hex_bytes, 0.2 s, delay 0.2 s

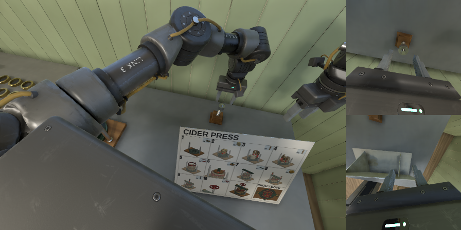R 381 372 257, 1 100 0, 98 0 18, 46. L 243 524 450, 0 100 0, -96 0 27, 54. Base. Camera 685, 0 82 57, 100 0 0

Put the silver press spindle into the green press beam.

80080080080080080094A8038048A980080080081F800800800
